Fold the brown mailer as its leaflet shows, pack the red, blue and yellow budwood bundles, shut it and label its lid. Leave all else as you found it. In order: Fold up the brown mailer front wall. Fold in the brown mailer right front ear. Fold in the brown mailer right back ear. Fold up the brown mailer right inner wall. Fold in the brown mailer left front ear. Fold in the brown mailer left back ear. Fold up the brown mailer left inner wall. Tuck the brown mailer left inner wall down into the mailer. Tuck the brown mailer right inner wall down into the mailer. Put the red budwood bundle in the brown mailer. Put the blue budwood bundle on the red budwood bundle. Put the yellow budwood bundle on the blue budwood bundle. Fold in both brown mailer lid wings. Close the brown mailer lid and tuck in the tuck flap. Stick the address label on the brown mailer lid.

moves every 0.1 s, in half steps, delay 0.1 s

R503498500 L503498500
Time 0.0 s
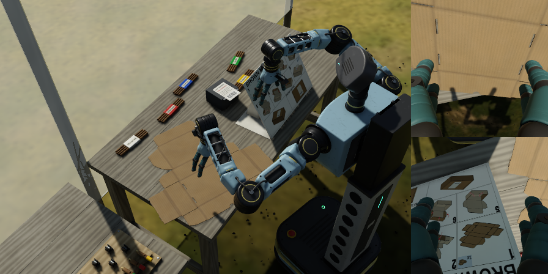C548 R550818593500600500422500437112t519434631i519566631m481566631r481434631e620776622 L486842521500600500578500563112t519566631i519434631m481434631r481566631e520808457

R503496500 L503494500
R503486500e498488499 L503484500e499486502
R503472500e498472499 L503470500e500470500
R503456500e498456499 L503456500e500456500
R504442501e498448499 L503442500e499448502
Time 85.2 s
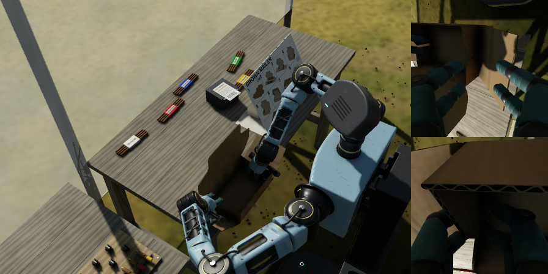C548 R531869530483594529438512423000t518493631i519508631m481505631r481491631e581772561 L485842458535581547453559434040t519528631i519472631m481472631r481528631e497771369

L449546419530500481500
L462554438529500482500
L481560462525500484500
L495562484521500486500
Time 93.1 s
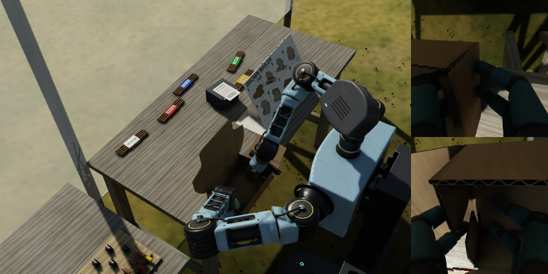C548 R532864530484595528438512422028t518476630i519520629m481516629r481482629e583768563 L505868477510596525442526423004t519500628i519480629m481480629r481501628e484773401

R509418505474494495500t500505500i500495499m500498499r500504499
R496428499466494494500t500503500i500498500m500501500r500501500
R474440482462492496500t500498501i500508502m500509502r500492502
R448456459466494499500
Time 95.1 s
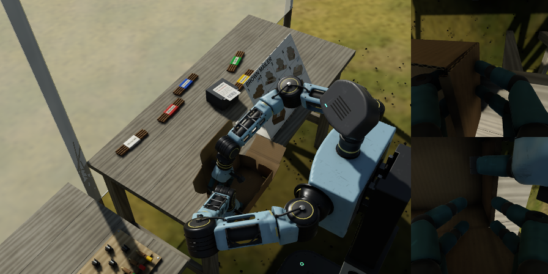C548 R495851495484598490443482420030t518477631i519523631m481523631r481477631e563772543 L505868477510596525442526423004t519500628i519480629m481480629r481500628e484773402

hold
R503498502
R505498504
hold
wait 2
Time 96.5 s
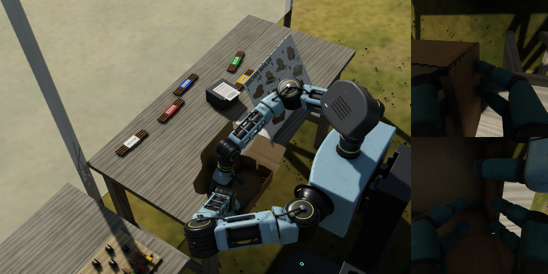C548 R496855495484598489444482419029t518477631i519522630m481523631r481477631e563774543 L505869477510596525442526423004t519500628i519480629m481481629r481500628e484773402

R503522502 L502512501
R503524502i500502502 L502516501t499489494m500522489r500482488
R502528501 L502518501
R502530501i500503503 L502520501
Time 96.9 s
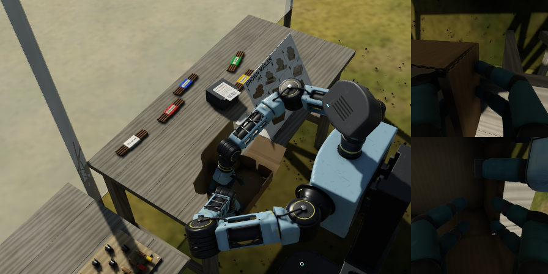C548 R496855495483598488444480419029t518477631i519521629m481523630r481477631e564775543 L505870477510596526442526423003t518499627i519479629m481480629r481499627e484774402

L502522501t500487492i500523490m500523490r500481486
Rm500501501 L503522502
R502518501i500505503m500501502 L503520502
R502504501i500507503e493492492 L503516502
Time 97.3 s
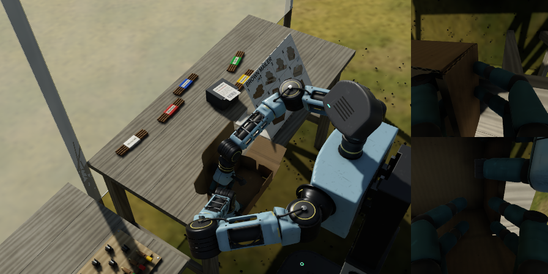C548 R496856496482598488444480419026t518477631i519519630m481523629r481477631e564776543 L505870477510596526442527423003t518498626i519479629m481479629r481498625e484774402

R502480501i500509503m500501503e494478495 L503512502t500489494r500483489
R502456501m500500503 L503506502
R500454500i500508501
Ri500503500m500499500
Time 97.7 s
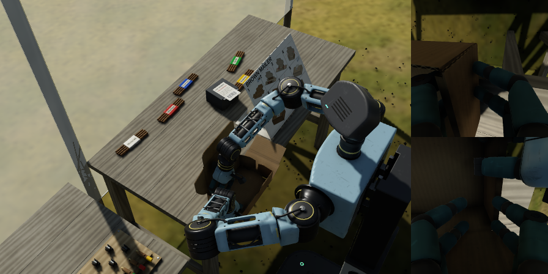C548 R496850496484598489444482419034t518477631i519527633m481524632r481477631e563772544 L505870477510596526442527423003t519498626i519479629m481479629r481498625e484774401

Ri500498498
Ri500496498
Rm500500499
hold
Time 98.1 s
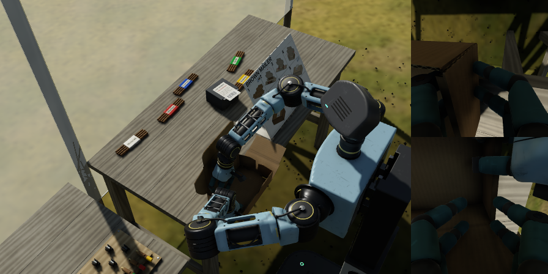C548 R496849496484598490444483419031t518477631i519524631m481523632r481477631e563771544 L505870477510596526442527423003t519498626i519479629m481479629r481499625e484774401

R521488512t500495500i500504500m500505499r500495500 L504506505t500494497i500512496m500512496r500491495
R555468527m500505500 L507504508t500499500i500499500m500499500r500499500
R583456549499500502500 L507502511t500502500i500498500m500498500r500502500
R598454566496498502500e584462591 L510500510t500504500i500497500m500497500r500504500
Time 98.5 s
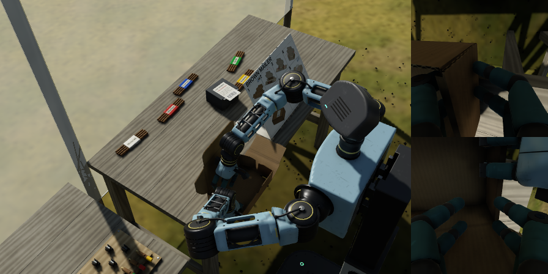C548 R505844501484598489444482419039t518472631i519527631m481527631r481473631e569767551 L505870478510596525442526423007t519499627i519476630m481476629r481500626e484774402

R600462580490498503500e600468590 L510498510t500516502i500492501m500491501r500517503
R596472588485498503500 L511496509t500522503i500489501m500488501r500523504
R592480594482500504500 L507482508497500500500t500520503i500492501m500492501r500522504
R589484597482500504500 L499456504490498500500t500512502i500499501m500499501r500512503
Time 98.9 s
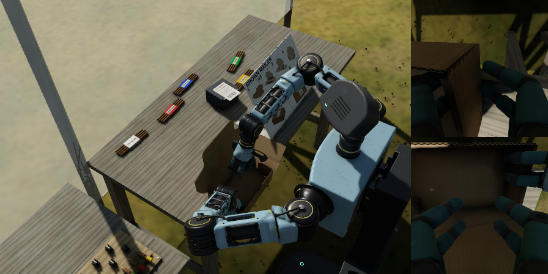C548 R521839516481596481445473421040t518472631i519528631m481528631r481472631e589763566 L506868479510596524442525423037t519520630i519467631m481467630r481520630e484774404

R591486598482500504500 L494432505483498499500i500505501m500505501
R589486600482498506500e650508538 L491418505479498501500t500501501i500509500m500508501e496450525
R589488600482498506500e650510523 L494412521476498504500i500509500m500508501
R589494600479500507500e645512509 L496414545474498510500t500500501i500506500m500506500
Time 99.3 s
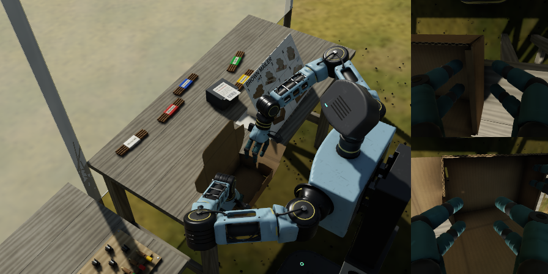C548 R534837531477593472447464423040t518472631i519528631m481528631r481472631e615765574 L505857480509599514443517420033t519523631i519474631m481474631r481523631e484766407

R587508600478500508500 L506436571476500514500
R583522602475500513500 L520476594480500512500
R578538601474500518500 L527522592485500509500
R575548599472500519500 L526560571492500507500
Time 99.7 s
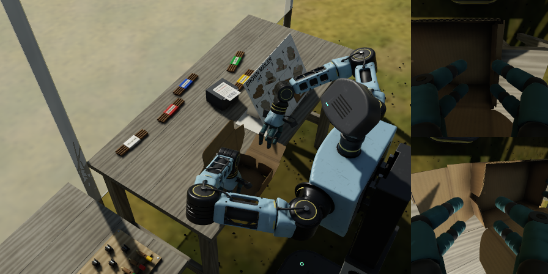C548 R549840548471586458451449430040t518472631i519528631m481528631r481472631e637768572 L507851494502600501442502418030t519523631i519477631m481477631r481523631e486763427

R573554598472500519500 L518584542
R573556595472500519500 L510592520
R557544577479500517500 L502584507502500501500
R534526547489500511500 L502568501e513538523
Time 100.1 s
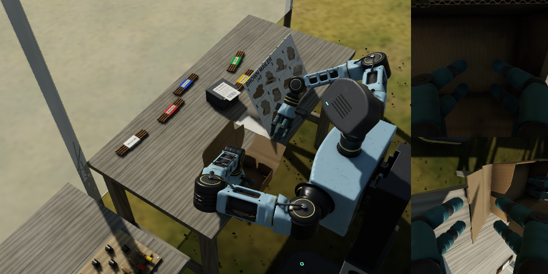C548 R561849564461574445457433440040t518472631i519528631m481528631r481472631e645771570 L509865500500600499442500418030t519523631i519477631m481477631r481523631e490772436

L501550498
L500540497
L500528497
hold
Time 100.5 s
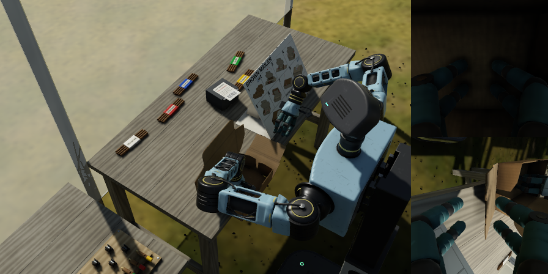C548 R563850566460572443459430441040t518472631i519528631m481528631r481472631e645772569 L509871501500600500442500418030t519523631i519477631m481477631r481523631e491776438

hold
hold
R498500499 L499518494
hold
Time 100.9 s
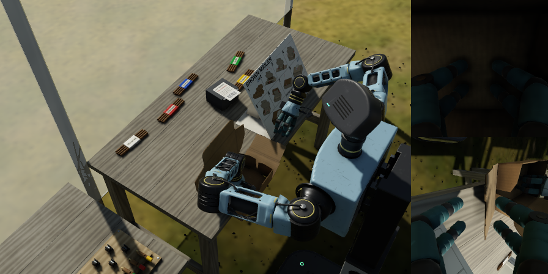C548 R563850566460572443459431441040t518472631i519528631m481528631r481472631e645772570 L509871501500600500442500418030t519523631i519477631m481477631r481523631e491776439

hold
Lm500500501
R497500498
R495500496498500499500 Lr500500501
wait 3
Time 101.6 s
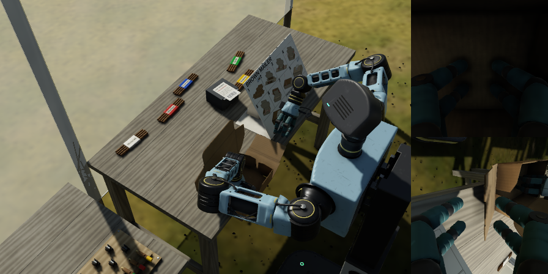C548 R562850566460572443459430441040t518472631i519528631m481528631r481472631e644773570 L509871501500600500442500418030t519523631i519477631m481477631r481523631e491776438

R499520502495500504500
R501542506489498507500e471514508 Li500499501
R501558508487498510500e460522509
R500560510487498510500 Lm500499501
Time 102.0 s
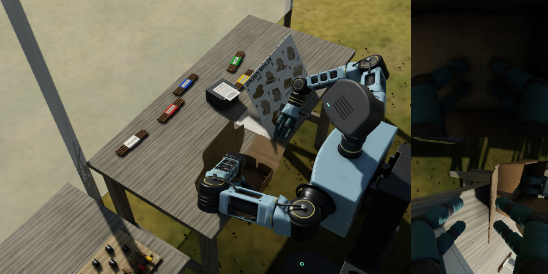C548 R562857567458566438462425445040t518472631i519528631m481528631r481472631e640775571 L509871501500600500442500418030t519523631i519477631m481477631r481523631e491776438

R494554501488498509500 Lr500501501
R490544490492500507500
R485532481495500504500e484530498
R481518472500500500500e498522496
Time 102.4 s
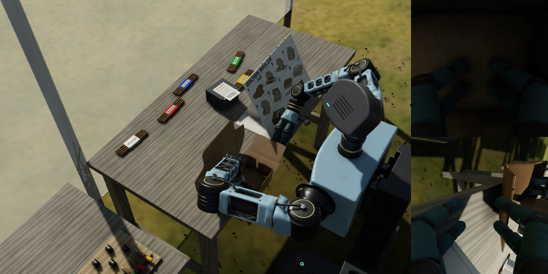C548 R561865565456561434466421449040t518472631i519528631m481528631r481472631e634780571 L509871501500600500442500418030t519523631i519477631m481477631r481523631e491776438

R476486466505500496500
R472454458511500493500
R465430447515500491500 Li500499501
R461424442516500489500 Lr500501500
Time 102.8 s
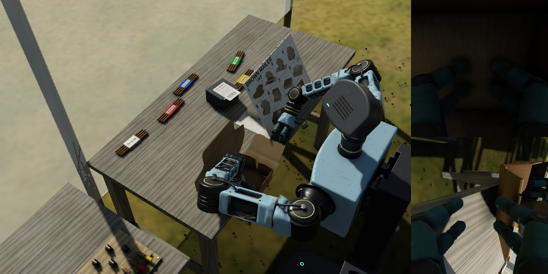C548 R557859559458566438463425445040t518472631i519528631m481528631r481472631e637778571 L509871501500600500442500418030t519523631i519477631m481477631r481523631e491776438

R470446457513500493500
R483472476
hold
hold
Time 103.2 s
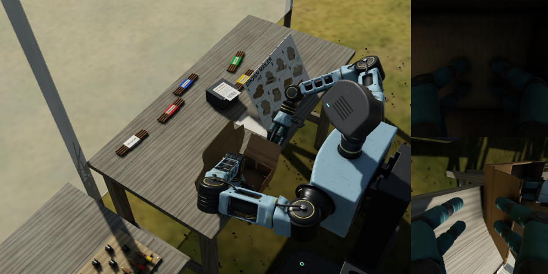C548 R553852554460571442461430441040t518472631i519528631m481528631r481472631e639775571 L509871501500600500442500418030t519523631i519477631m481477631r481523631e491776438

hold
R481480470506500495500 Lt499499501
R459462438516500489500
R442456409522500484500
R435464398526500482500e431482514 Li500498501
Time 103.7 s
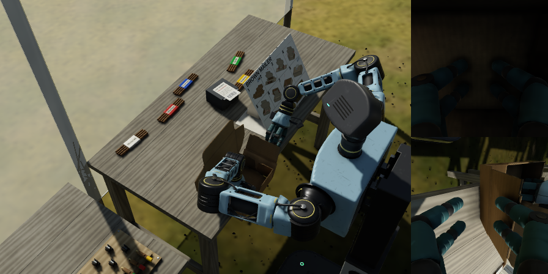C548 R548848546464577447457436436040t518472631i519528631m481528631r481472631e636774572 L509871501500600500442500418030t518523631i519477631m481477631r481523631e491776438

R444482409528500481500e421480514
R460498428528500481500 Lr500499500
R474514449529502482500 Lm500499500
R481526460529500482500
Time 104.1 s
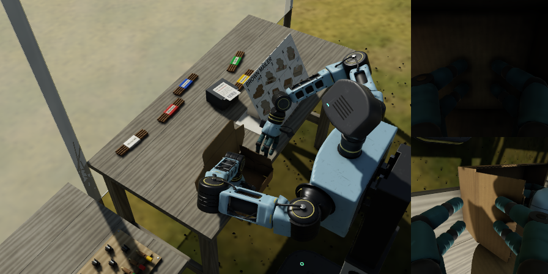C548 R540847533474588461451453427039t518472631i519527631m481527631r481472631e623771574 L509871501500600500443500418030t518523631i519477631m481477631r481523631e491776438

R486532469529500482500m500502500
R492538474526500482500
R496540482521500486500i500501500 Lt499500500
R501542488517500488500i500501500 Lt500501500r500501500
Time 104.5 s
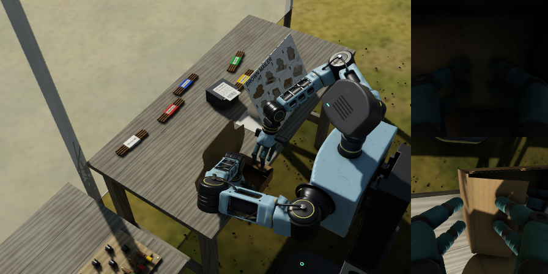C548 R538853529483595475447470421040t518472631i519528631m481529631r481472631e611771573 L509871501500600500443500418030t518522631i519477631m481476631r481523631e491776438

R502542491512500491500
R503544492509500495500
R505546494e479514494
R507544498e488514496
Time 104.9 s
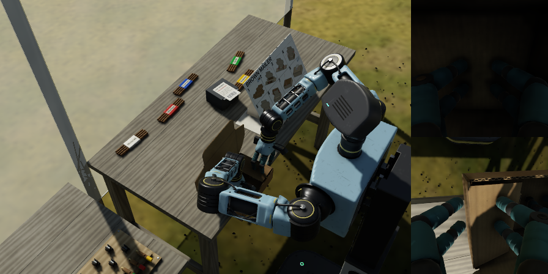C548 R539860528487597481446477419041t518472631i519529631m481529631r481472631e605773572 L509871501500600500442500418030t518523631i519477631m481477631r481523631e491776438

R509542505500500500500e498512499
R513536510499500502500m500499500
R515530517501500508500i500499500 Lr500500501
R516524518505500514500i500498500
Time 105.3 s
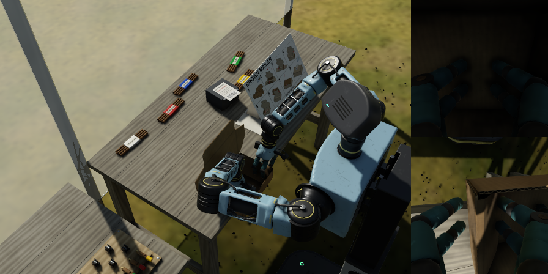C548 R541866529485597481446476419042t518472631i519530631m481530631r481472631e606775572 L509871501500600500442500418030t518523631i519477631m481477631r481523631e491776438

R513516515503500512500m500498500 Lm500500501
Ri500497500
Rm500497500
R502502501i500495500 Li500499501
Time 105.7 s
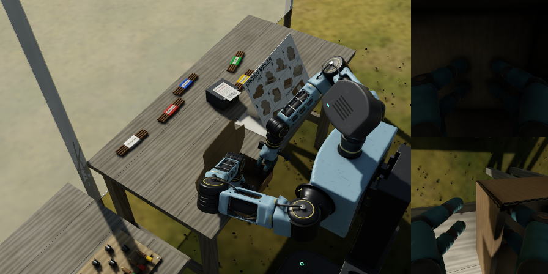C548 R542868530480596482448474419043t518472631i519531631m481530631r481472631e610776573 L509871501500600500442500418030t518523631i519477631m481477631r481523631e491776438

Rm500496500 Lr500501501
Ri500494500m500495500
Rt500505500i500499500m500499500r500505500
hold
Ri500500499m500500499
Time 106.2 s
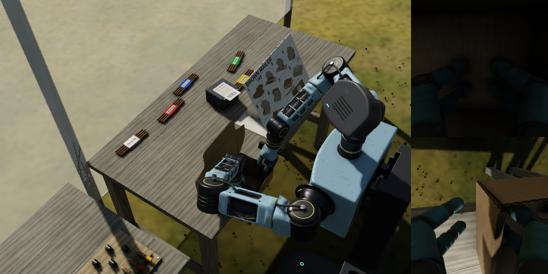C548 R542868530480596482448474419040t518475631i519531632m481531631r481475631e610776573 L509871501500600500442500418030t518523631i519477631m481477631r481523631e491776438

Rt500505500r500505500 Lt501501501
Rt500505500r500505500
Ri500499500m500499500
Rt500505500i500499500m500500501r500505500
Rt500505500i500499500m500500501r500505500
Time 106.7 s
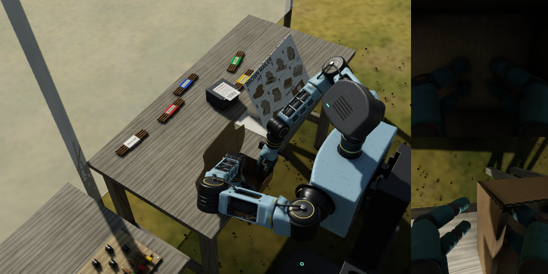C548 R542868531480596482447474419036t518481631i519533631m481532631r481481631e610776573 L509871501500600500442500418030t519523631i519477631m481477631r481523631e491776438

Ri500499500m500499500
Rt500505500i500499500m500499500r500505500
Rt500505500i500499500r500505500 Li500499500
hold
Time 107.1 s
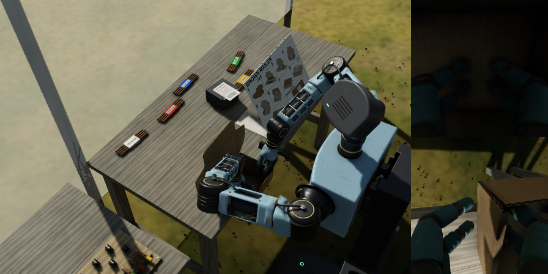C548 R542868531480596482447474419031t518487631i519534631m481533632r481486631e610776573 L509871501500600500442500418030t519523631i519477631m481477631r481523631e491776438

Rt500505500i500499500r500505500
Rt500505500r500505500
Rt500505500r500505500
Rt500504500i500499500r500505500
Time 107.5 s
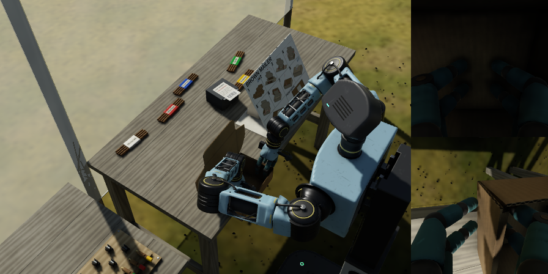C548 R542868531480596482447474419026t518492631i519534631m481533632r481491631e610776573 L509871501500600500442500418030t519523631i519477631m481477631r481523631e491776438

Rt500501500i500498500m500498500r500501500
Rt500505497i500488498m500488498r500508496
Rt500512493i500475494m500475493r500519489 Lt500502500
Rt500518488i500466488m500465487r500527481 Lr500501500
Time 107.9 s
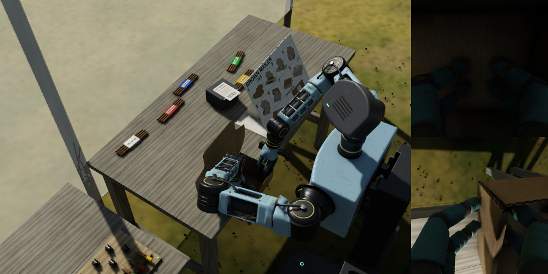C548 R542868531480596482448474419020t518496630i519532631m481531631r481495630e610776573 L509871501500600500442500418030t519523631i519477631m481477631r481523631e491776438

Rt500517490i500468489m500468488r500525483 Li500499501
Lm500499500
Rt500515491
Lt500501501
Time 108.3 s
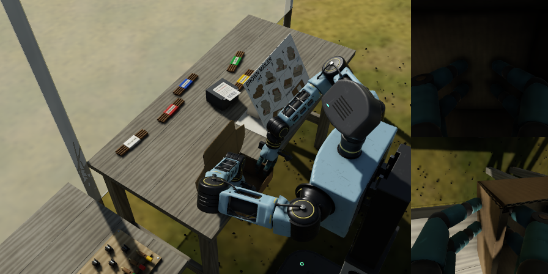C548 R542868531480596482448474419017t518497629i519530631m481529631r481497629e610776573 L509871501500600501442500418030t519523631i519477631m481477631r481523631e491776438

hold
hold
hold
R500498500t500516490i500468488m500468488r500525483
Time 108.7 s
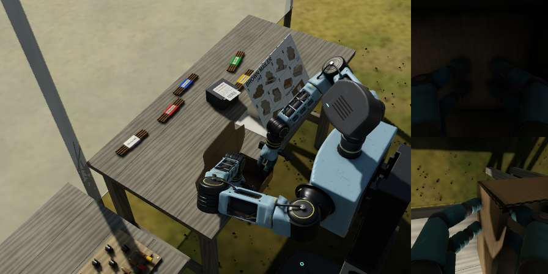C548 R542868531480596482448474419017t518497629i519530631m481529631r481497629e610776573 L509871501500600500442500418030t519523631i519477631m481477631r481523631e491776438

R500494500t500517490i500467488m500467487r500526482
R500492500 Lt500502501
R500490500 Lr500500501
R500488500t500517489i500475490m500474490r500526481
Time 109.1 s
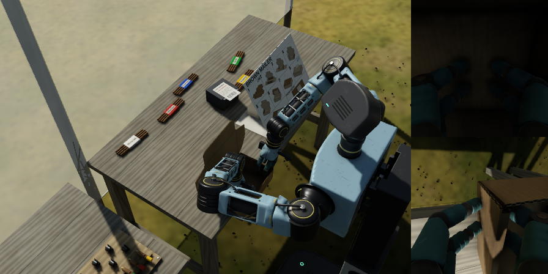C548 R542868531480596482447474419004t518499628i519519629m481519629r481499628e610776573 L509871501500600500442500418030t519523631i519477631m481477631r481523631e491776438

Rt500515490i500481492m500480491r500524482 Lm500499501r500500501
L499520494t500501501
hold
hold
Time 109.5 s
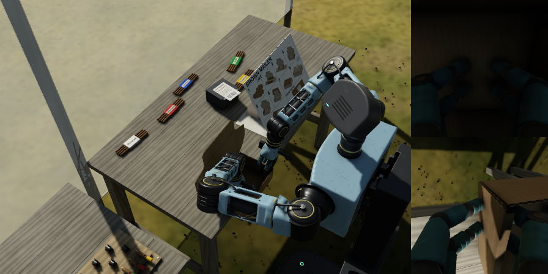C548 R542867531480596482447474419004t518499628i519520629m481520629r481499628e610776573 L509871501500600500442500418030t519524631i519478631m481478631r481524631e491776438

Li500498502m500498501
Li500497502
hold
Lt500500501
Lm500497501r500499500
hold
Lr500499500
hold
Lt500501500i500497502
L499508494t500501500
L499484494t500500499i500496502m500497502
L501456498r500498500
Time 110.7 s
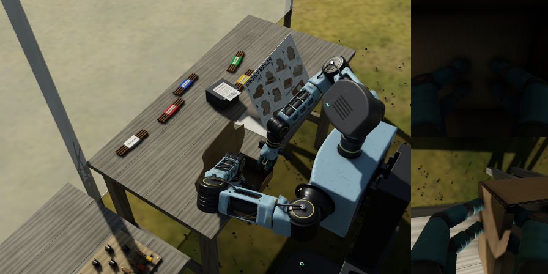C548 R542867531480596482448474419004t518500628i519520629m481520629r481500628e611776573 L509871501501600500442500418031t519524632i519477632m481476631r481523631e490776438

Rt500514492 L504432508503500500500i500497501m500499501r500499500
R502498497 L511422529508500499500i500501499m500501499r500500499e498460503
L517426556514498498500i500502498m500502498
Rt500513492i500479491 L524434580521498496500m500502499r500501500
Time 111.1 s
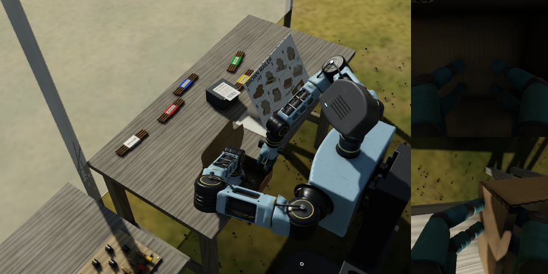C548 R542866531480596482447474419004t518500628i519520629m481520629r481500628e611775573 L510860504501600503442503418032t519523631i519475632m481475632r481522631e490769438

L527438592522498494500i500502499
L529450593521500496500
Rm500478491 L532466589515500497500
L536486584511500499500e537510559
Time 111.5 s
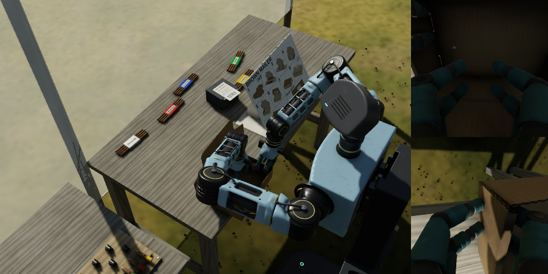C548 R542867531480596482447474419004t518500628i519520629m481520629r481500628e611775573 L515850522504599515443515419030t519523631i519477631m481477631r481523631e493769444

L540504579e545516563
L533510561e541518555
L521508534e525514530
L509504512e512506514
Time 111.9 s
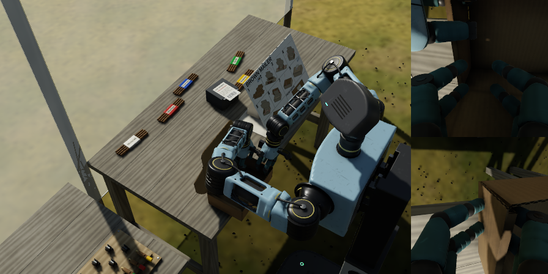C548 R542867531480596482447474419004t518500628i519520629m481520629r481500628e611775573 L521850533504598517443517419030t519523631i519477631m481477631r481523631e500771454

hold
hold
hold
hold
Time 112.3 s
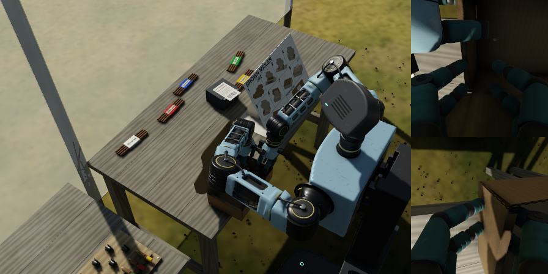C548 R542867531480596482447474419004t518500628i519520629m481520629r481500628e611775573 L522851534504598518444517419030t519523631i519477631m481477631r481523631e500771454

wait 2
L499498494
hold
L498500496
hold
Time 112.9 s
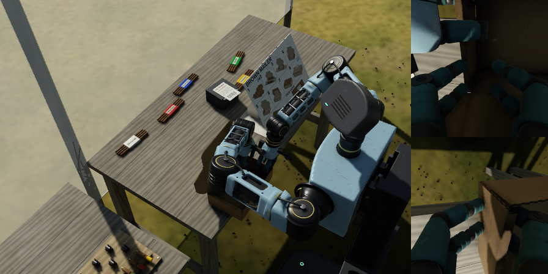C548 R542867531480596482447474419004t518500628i519520629m481520629r481500628e611775573 L521850534504598518443517419030t519523631i519477631m481477631r481523631e500771454

L500500497
Rt500512493
hold
L501506496
L499516494
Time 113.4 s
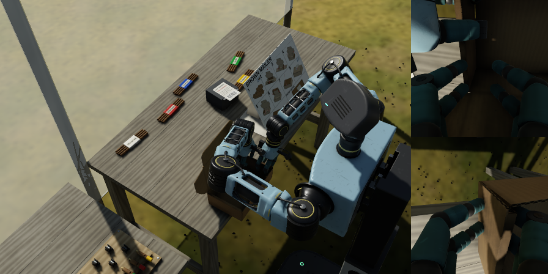C548 R542867531480596482447474419004t518500628i519520629m481520629r481500628e611775573 L521851533504598518443517419030t519523631i519477631m481477631r481523631e500771454

L499520494
R501500498 L501518496
R500502497 L501518496
R500504497 L501518496
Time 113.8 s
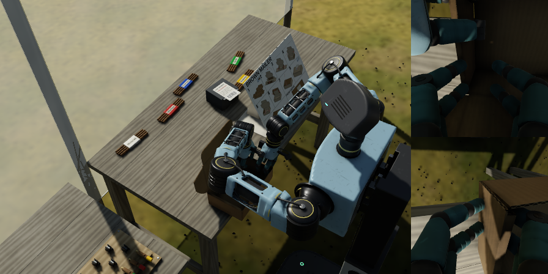C548 R542868531481596482447474419004t518500628i519520629m481520629r481500628e610776573 L521854533504598518444518419031t519523631i519476631m481477631r481523631e500773454

R500504497 L502518494
R498506499 L499520494
R498506499 L498524496
R498508499 L498526496
